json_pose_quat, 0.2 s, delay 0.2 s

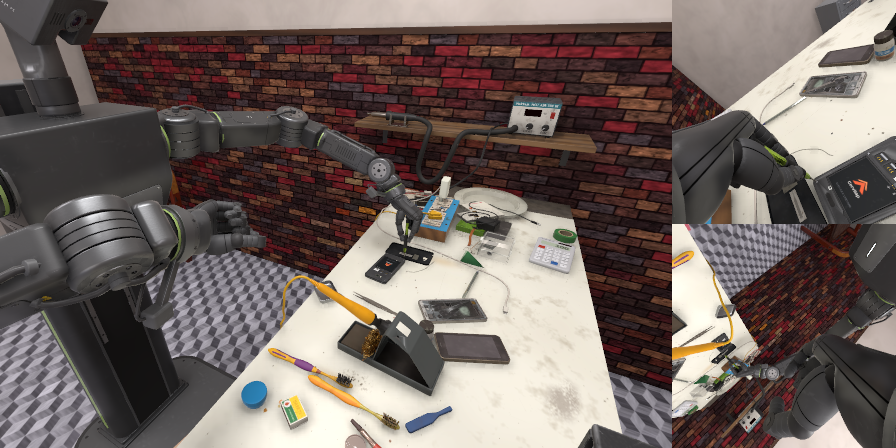R 485 -5 317, 60 76 -24, -79 54 -29, 16, tips 14 20 91, 14 59 92, 5 37 62, -8 34 56, -18 33 50. L 571 482 78, 4 -15 -99, -100 5 -5, 0, tips 17 -29 104, 14 -46 106, 5 -38 53, -8 -34 48, -17 -32 45. Camera 762 -318 558, -40 78 -48, 89 46 0
{"right": {"position": [0.485, -0.005, 0.317], "rotation": [0.590, -0.444, 0.648, 0.184], "gripper": 0.016, "thumb": [0.014, 0.020, 0.091], "index": [0.014, 0.059, 0.092], "middle": [0.005, 0.037, 0.062], "ring": [-0.008, 0.034, 0.056], "little": [-0.018, 0.033, 0.050]}, "left": {"position": [0.571, 0.482, 0.078], "rotation": [0.039, 0.687, -0.723, 0.070], "gripper": 0.000, "thumb": [0.017, -0.029, 0.104], "index": [0.014, -0.046, 0.106], "middle": [0.005, -0.038, 0.053], "ring": [-0.008, -0.034, 0.048], "little": [-0.017, -0.032, 0.045]}}

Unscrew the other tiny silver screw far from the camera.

{"right": {"gripper": 0.015, "thumb": [0.014, 0.019, 0.091], "index": [0.015, 0.059, 0.092], "middle": [0.005, 0.036, 0.062], "ring": [-0.008, 0.034, 0.055]}, "left": {"position": [0.567, 0.479, 0.076], "rotation": [0.009, 0.893, -0.441, 0.091], "thumb": [0.016, -0.049, 0.096], "index": [0.018, -0.025, 0.096]}}
